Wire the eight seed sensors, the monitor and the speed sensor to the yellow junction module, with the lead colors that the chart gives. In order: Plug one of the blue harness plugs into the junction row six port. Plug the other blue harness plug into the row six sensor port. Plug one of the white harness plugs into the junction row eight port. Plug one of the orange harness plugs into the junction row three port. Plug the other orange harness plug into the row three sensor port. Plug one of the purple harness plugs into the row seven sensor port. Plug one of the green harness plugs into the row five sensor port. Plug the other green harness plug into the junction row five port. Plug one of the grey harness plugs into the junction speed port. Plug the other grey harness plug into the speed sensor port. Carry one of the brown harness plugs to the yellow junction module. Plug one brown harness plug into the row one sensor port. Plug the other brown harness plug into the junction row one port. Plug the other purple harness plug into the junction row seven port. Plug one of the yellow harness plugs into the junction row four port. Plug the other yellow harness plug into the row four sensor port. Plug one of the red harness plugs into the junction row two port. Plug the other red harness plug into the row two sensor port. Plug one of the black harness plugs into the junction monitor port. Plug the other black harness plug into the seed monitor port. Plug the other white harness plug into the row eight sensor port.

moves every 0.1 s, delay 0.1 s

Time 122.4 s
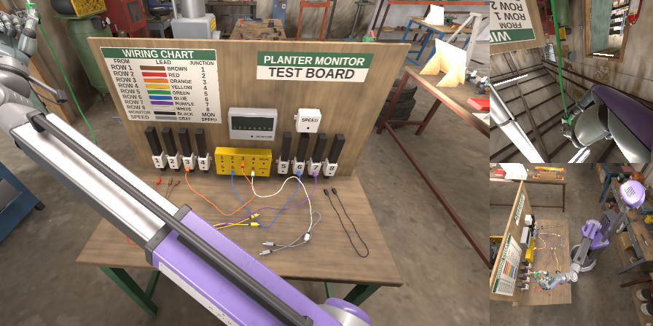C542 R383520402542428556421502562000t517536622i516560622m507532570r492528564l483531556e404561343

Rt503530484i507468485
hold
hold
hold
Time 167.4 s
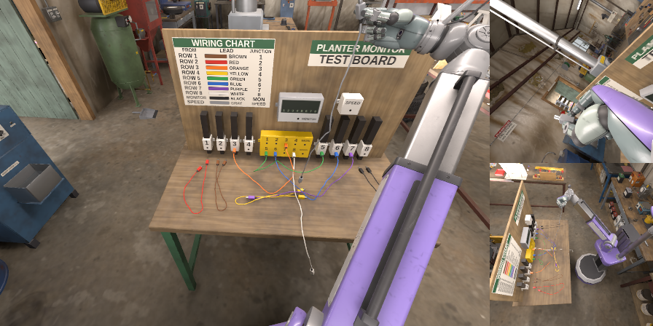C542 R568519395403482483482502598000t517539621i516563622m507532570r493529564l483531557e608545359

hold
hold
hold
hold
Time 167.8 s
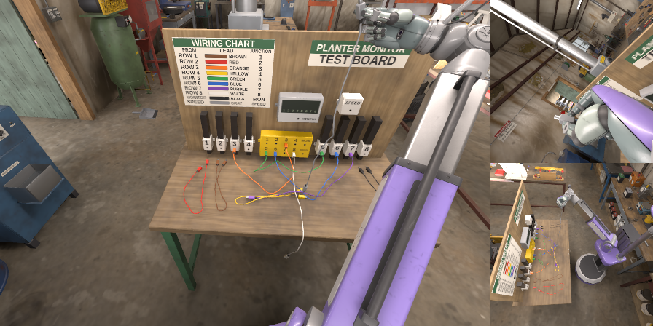C542 R568519395403482483482502598000t517539621i516563622m507532570r493529564l483531557e608545359

hold
hold
hold
hold
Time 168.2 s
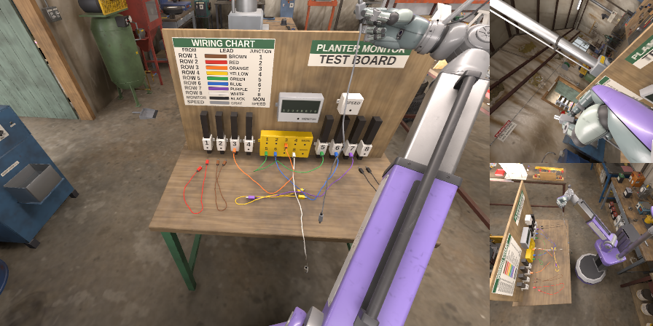C542 R568519395403482483482502598000t517539621i516563622m507532570r493529564l483531557e608545359

hold
hold
hold
hold
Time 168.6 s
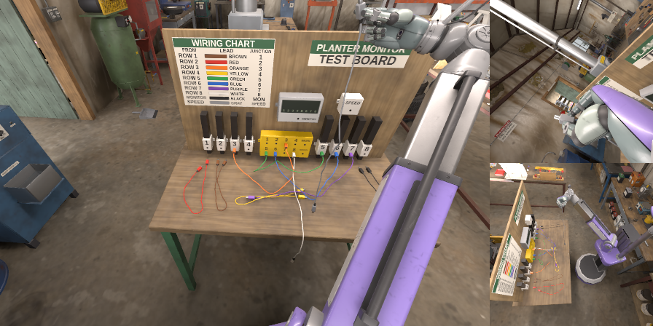C542 R568519395403482483482502598000t517539621i516563622m507532570r493529564l483531557e608545359

hold
hold
hold
hold
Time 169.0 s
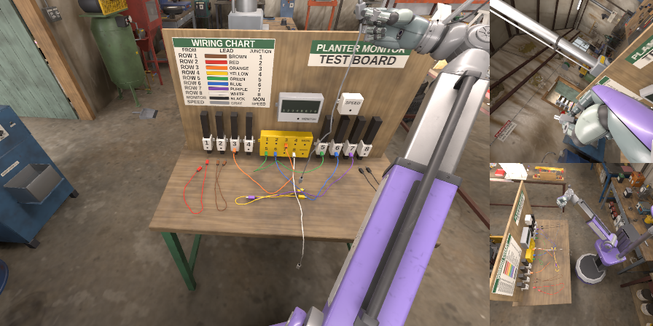C542 R568519395403482483482502598000t517539621i516563622m507532570r493529564l483531557e608545359

hold
hold
hold
hold
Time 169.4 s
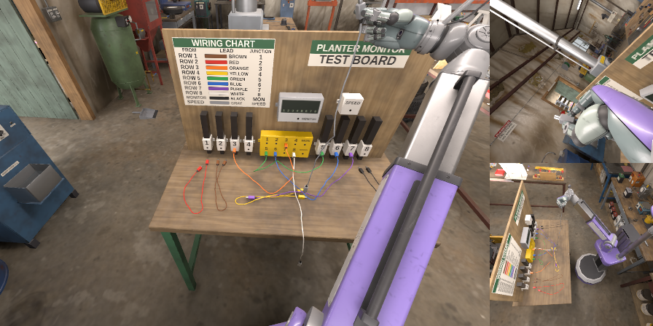C542 R568519395403482483482502598000t517539621i516563622m507532570r493529564l483531557e608545359

hold
hold
hold
hold
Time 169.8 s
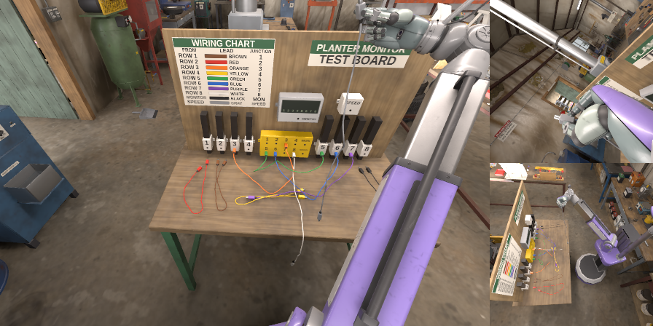C542 R568519395403482483482502598000t517539621i516563622m507532570r493529564l483531557e608545359

hold
Rt503530484i507464483
hold
hold
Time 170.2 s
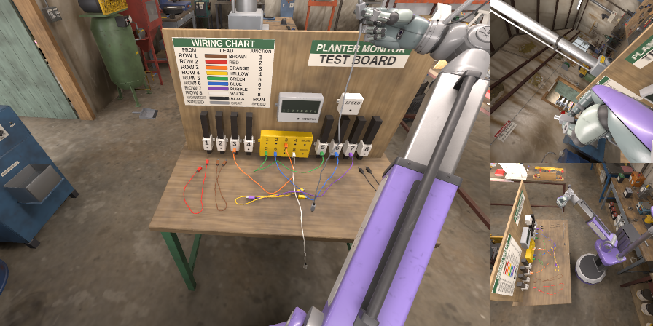C542 R568519395403482483482502598000t517539621i516562622m507532570r493529564l483531557e608545359

Rt504532482i507465484
hold
hold
hold
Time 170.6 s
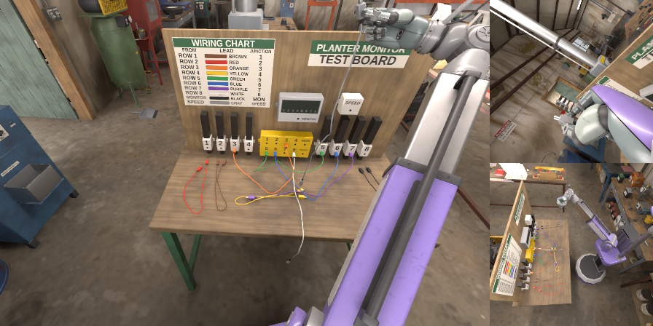C542 R568519395403482483482502598000t516538622i516561622m507532570r493529564l483531557e608545359

hold
hold
hold
hold
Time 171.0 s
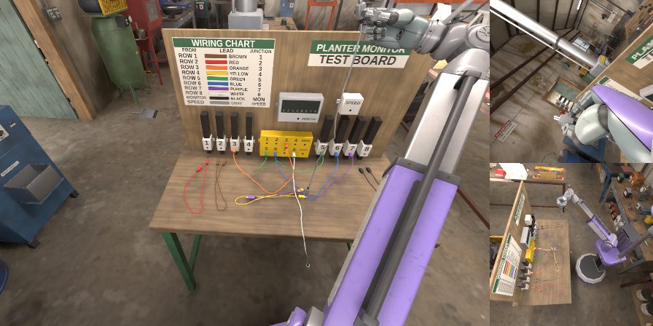C542 R568519395403482483482502598000t516538622i516561622m507532570r493529564l483531557e608545359

hold
hold
hold
hold
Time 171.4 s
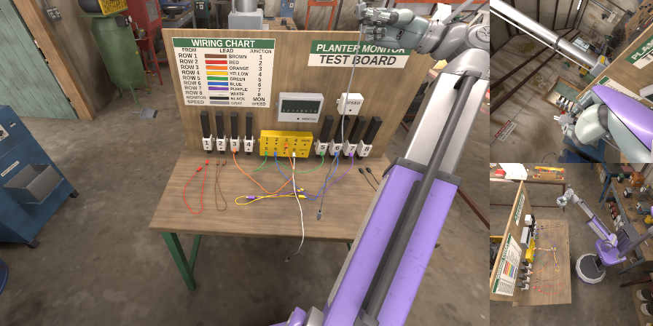C542 R568519395403482483482502598000t516538622i516561622m507532570r493529564l483531557e608545359

hold
hold
hold
hold
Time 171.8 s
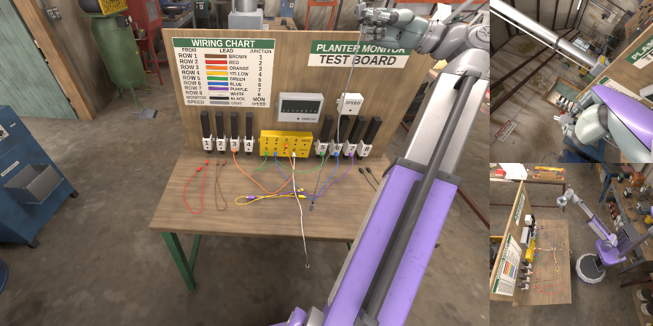C542 R568519395403482483482502598000t516538622i516561622m507532570r493529564l483531557e608545359

hold
hold
hold
hold
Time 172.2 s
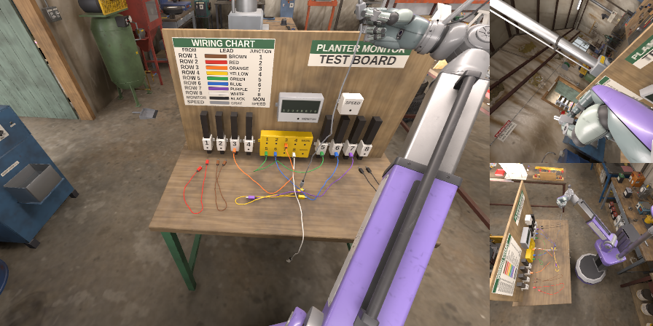C542 R568519395403482483482502598000t516538622i516561622m507532570r493529564l483531557e608545359

R479500510
R457500521
R445500527
R446500527
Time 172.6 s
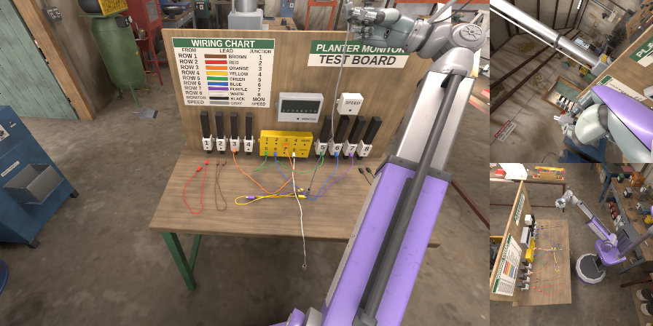C542 R557519401403482482481502598000t516538622i516561622m507532570r493529564l483531557e597545365

R447501526
R447501526t505533481i507466484
R448500526
R448500526
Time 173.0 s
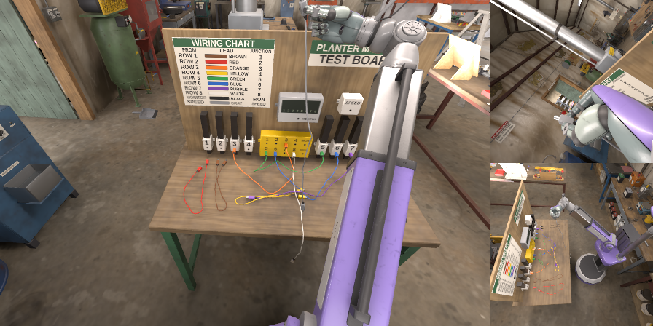C542 R537520411403482482481502598000t517538622i516561622m507532570r493529564l483531557e583545373

R447500526
R446500526
R446500526
R447500526
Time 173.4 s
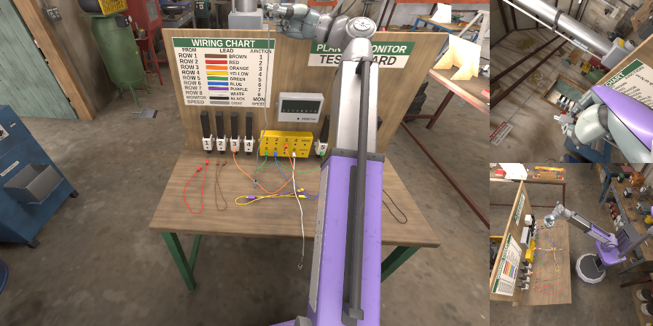C542 R516520422403482482481502598000t517538622i516561622m507532570r493529564l483531557e564545383

R448500526
R452502525
R476512517500505498500
R503524509501509495500
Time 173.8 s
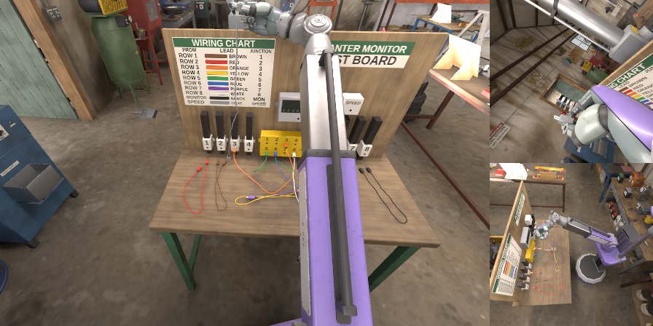C542 R494521433403482482481502598000t517538622i516561622m507532570r493529564l483531557e546545393

R524540505502515491500
R533553506502519488500
R536559507501521487500
R535560508500521486500
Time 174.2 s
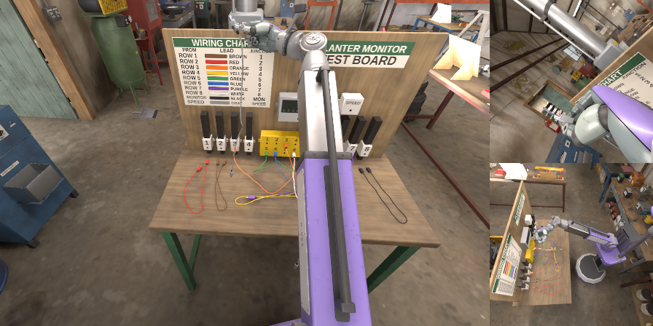C542 R500537438400493500500501600000t517538622i516561622m507532570r493529564l483531557e549555388

R534561508499521486500
R535561508498522486500
R534560509497522486500
R534561509496522487500
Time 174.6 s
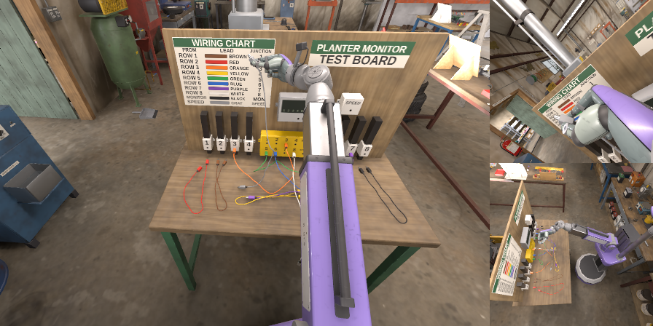C542 R515563443405511530530499596000t517538622i516561622m507532570r493529564l483531557e552571378

R533561509495522487500
R533561509494522487500
R533561510492522487500
R532561510492523488500
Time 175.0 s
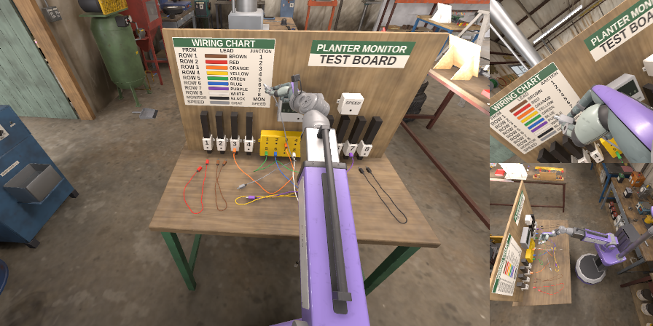C542 R529590448422530555557497582000t517538622i516561622m507532570r493529564l483531557e551586373

R532561510491523489500
R532560510491522490500
R529556510491521491500
R526552510491519492500
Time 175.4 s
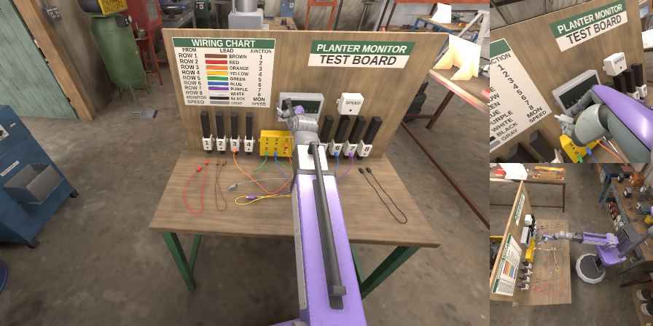C542 R543616452447547571578495562000t518538622i516561622m507532570r493529564l483531557e548601374

R525549510490518493500
R525549510490518494500
R525550509490518495500
R524549509490518495500
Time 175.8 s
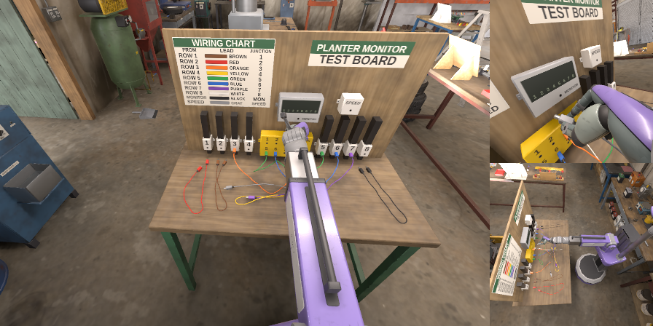C542 R555638457471561574591494541000t518538622i516561622m507532570r493529564l483531557e545613381

R524549510490518495500
R525549511490518496500
R525549510490518497500
R525550510489518498500
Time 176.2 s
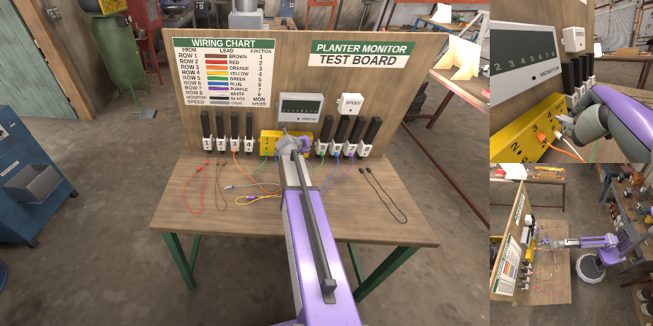C542 R566659460492572569598492519000t518538622i516561622m507532570r493529564l483531557e543626393

R525549511489518498500
R526548513489518499500
R523544520492515499500t503533481
R518539525494510499500
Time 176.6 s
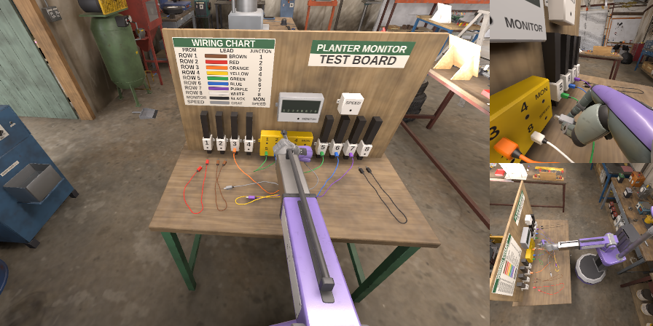C542 R577680465510581558599491495000t518538622i516561622m507532570r493529564l483531557e544640409

R510525522497505500500
R504509515499502500500
R501500506
Rt501526487i505473489m500500499l501500500
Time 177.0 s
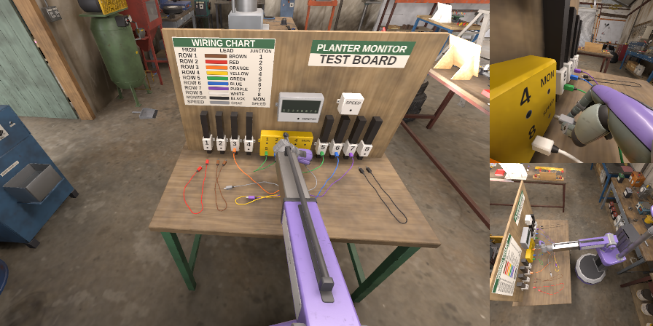C542 R582691473516584552599490486000t518538622i516561622m507532570r493529564l483531557e546649423

Rt499518492i503482494r499500498l500500499
Rt499515494i502485496
hold
Rl501500501
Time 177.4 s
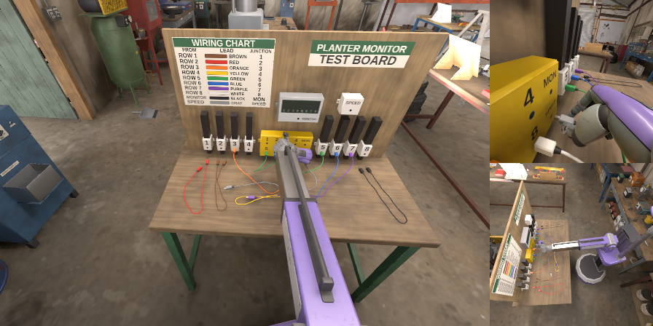C542 R582691474516584552598490486000t516538622i516562622m507532569r492529563l483531556e546649424

R501498499
hold
R501498498
hold
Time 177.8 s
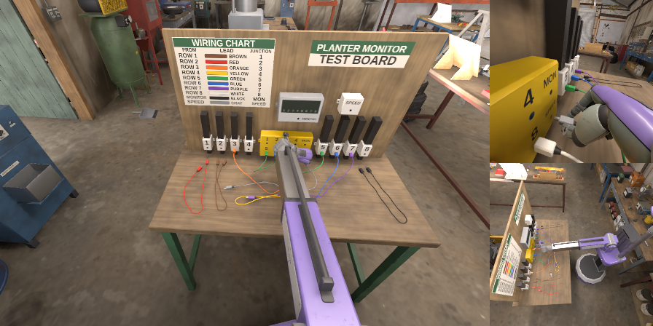C542 R582691474516584552598490486000t516536622i516561622m507532569r492529563l483531556e546649424

R500498499
Rt502517493i502486496
hold
hold
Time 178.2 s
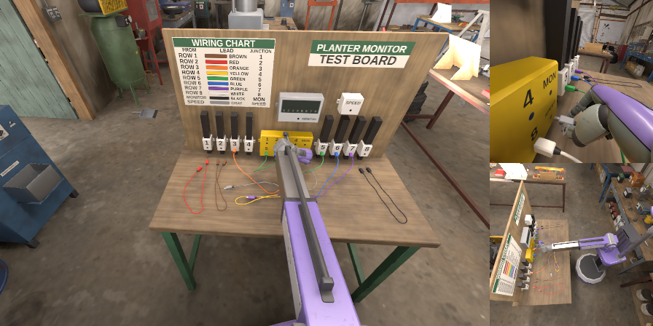C542 R582691474516584552598490486000t516537622i516561622m507532569r492529563l483531556e546649424

R501500501
R502500503
R502500505
R501499505
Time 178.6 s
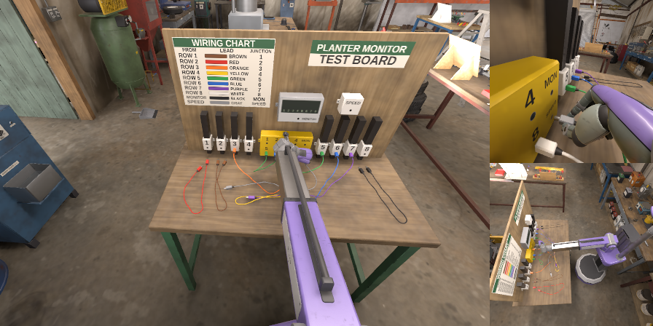C542 R582691475516584552598490486000t516537622i516562622m507532569r492529563l483531556e546649425

R500498505
R500498505
Rt504519492i503481494m500500501
R501500503t506522490i504477492
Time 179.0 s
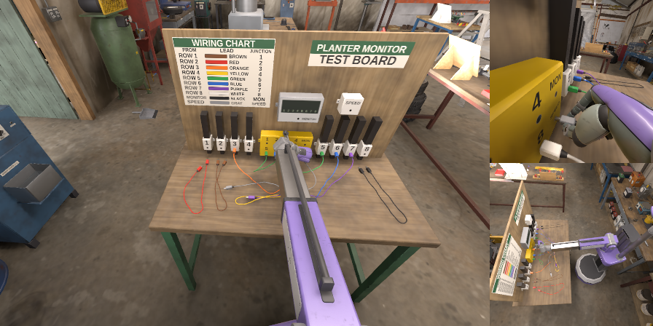C542 R582691477516584552598490486000t514538622i516562622m507532569r492529563l483531556e546649427

Rt508525488i505473490
Rt508529485i506470488
Rt509533481i507466484
R500500498
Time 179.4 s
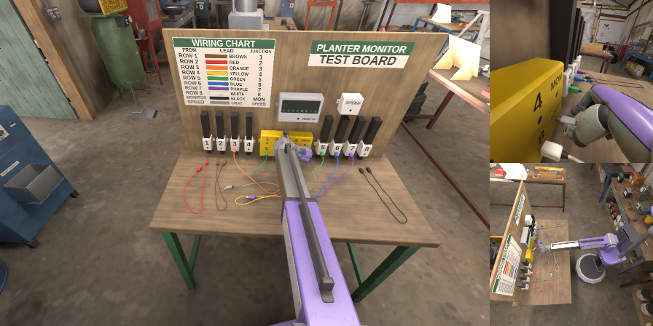C542 R582691477516584552598490486000t514538622i516561622m507532570r492529563l483531556e546649427

R500500494t509533482
R500500492i507466485
R500499492t505527486i505474490m500500499
Rt503519492i503483495l501500500
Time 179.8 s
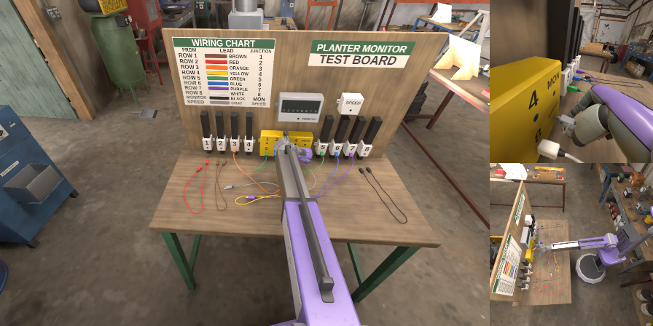C542 R582691475516584552598490486000t517537622i516561622m507532570r492529563l483531556e546649425

Rt501515494i502486496
hold
Rl500500501
hold
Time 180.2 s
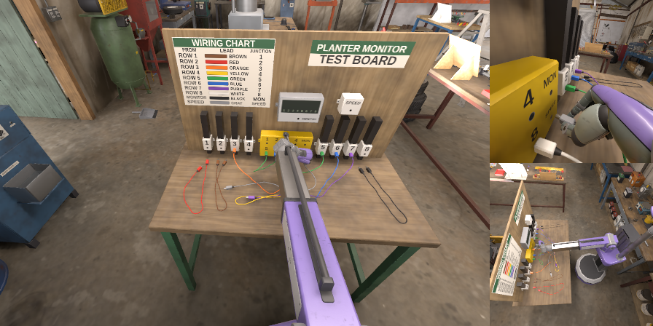C542 R582691474516584552598490486000t518537622i516562622m507532569r492529563l483531555e546649424

R499499499499498501500
R498499500498497501500
R498498501499497501500
R499498503
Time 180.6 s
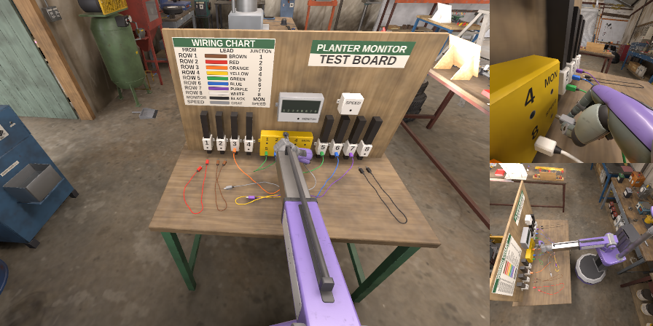C542 R582691474514585551599490488000t518537622i516562622m507532569r492529563l482531556e546649424

R501499504
R501499504
R501499504
R500498504
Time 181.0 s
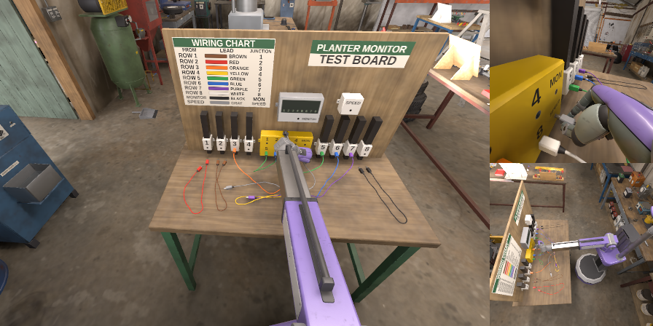C542 R581691476513585551599491490000t518537622i516562622m507532569r492529563l482531556e547649425

R500499503t502517493i503483495l501500501
Rt503520491i504479493
R501500502t503524489i504475491
R501500502500500500500t504527486i505472489
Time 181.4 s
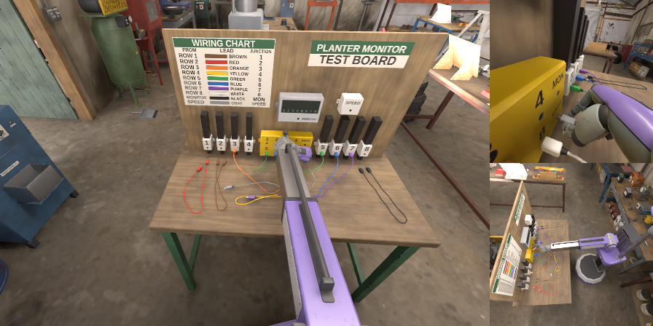C542 R581691477513585551599491490000t517538622i516562622m507532569r492529563l483531556e546649426

Rt505531483i504467485
R499500499t505532481i503464483
R499500494i507465484
R499499491t506532482i507467485
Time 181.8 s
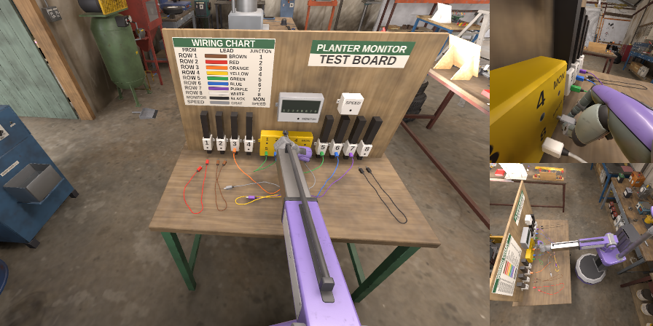C542 R582691477513585551599491489000t517538622i516562622m507532569r492529563l483531556e546649426

R500499491t504524489i504474491
R500499493t503516494i503483495l501500500
Rt502514495i502485496
Rt502515494
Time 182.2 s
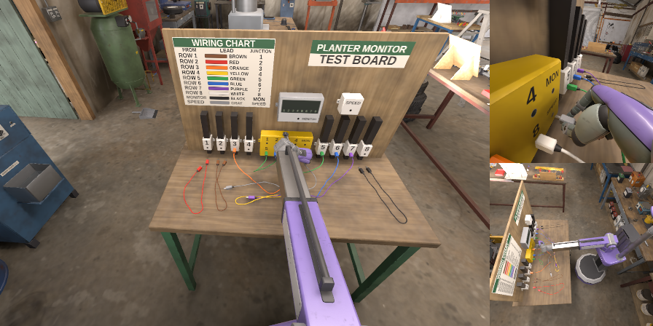C542 R581691474513585551599491490000t517537622i517562622m507532569r492529563l483531556e546649423

Rl501500501
hold
hold
R502498500
R503499501500500499500
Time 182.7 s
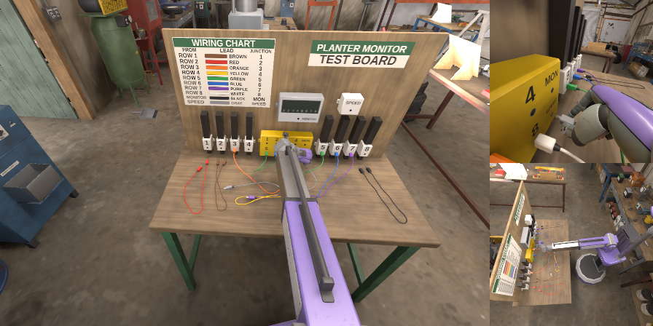C542 R581691474513585551599491490000t517537623i516562622m507532569r492529563l483531556e546649423

R503499502
R501499503
R501499503
R501499504
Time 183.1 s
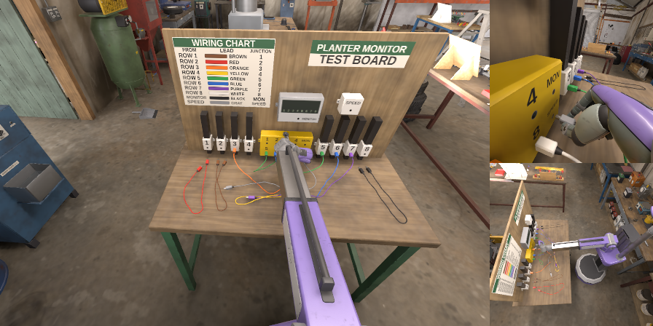C542 R582691475514585551599490490000t517537623i516562622m507532569r492529563l483531556e547649424

R501499504
R500499505
R500499504t503518492i503484495
Rt504521490i503480493
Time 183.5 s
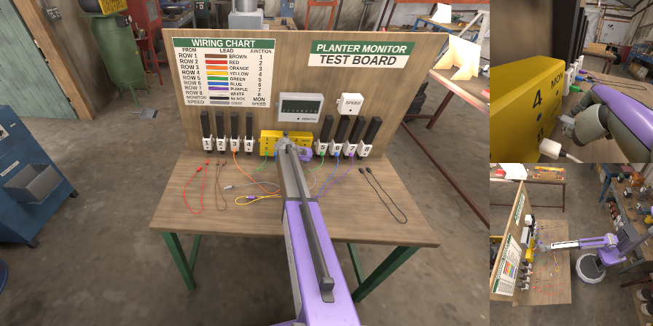C542 R582691477514585551599490489000t516537622i516562622m507532569r492529563l483531556e547649426

Rt505524488i504475491
Rt506526487i505471489
Rt506530484i506466486
R500500502t508531482i504463483
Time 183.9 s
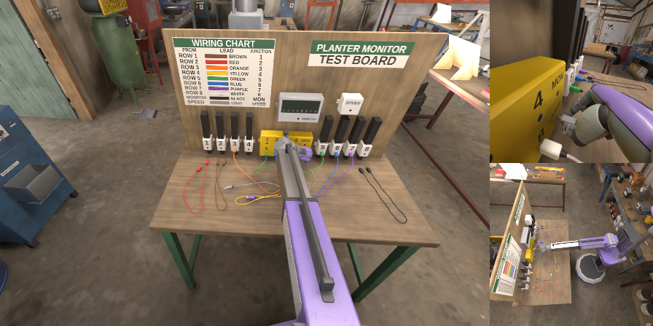C542 R582691477514585551599490489000t515539621i519563623m507532569r492529563l483531556e547649427

R500500497i506464483
R500500493i507465484
R500500491t508531483i507467486
R500499493t505524488i504476491
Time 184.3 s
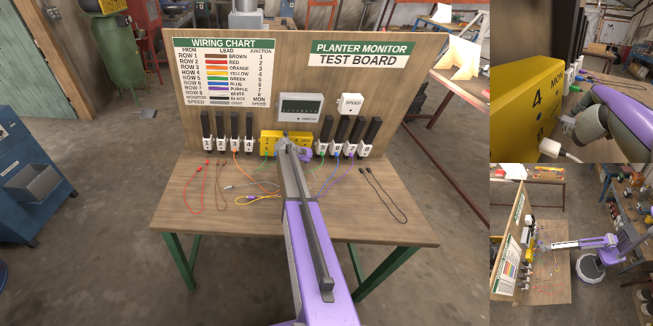C542 R582691476514585551599490490000t516538622i516561622m507532569r492529563l483531556e547649425

R500498496t503516494i502485496l501500500
Rt502515494
Rl501500501
Ri502485496
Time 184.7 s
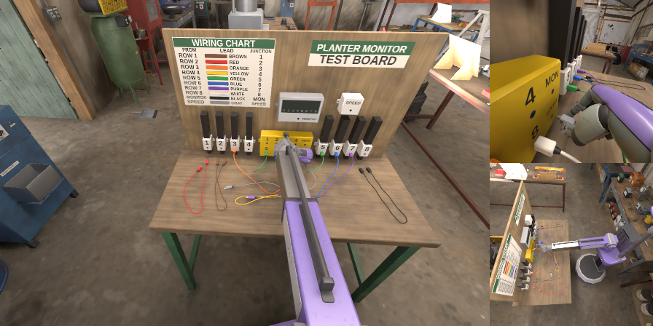C542 R582691474514585551599490490000t518537623i516562622m507532569r492529563l483531556e547649424

hold
R500499499
R498498500499498500500
R497497501498498501500
R498497502
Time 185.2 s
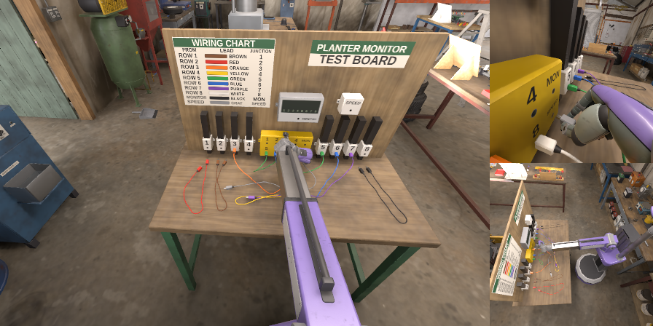C542 R581691474513586550599490491000t518537623i516562622m507532569r492529563l483531556e546649424

R500498503500499500500
R501498504
R501498504
R501499504
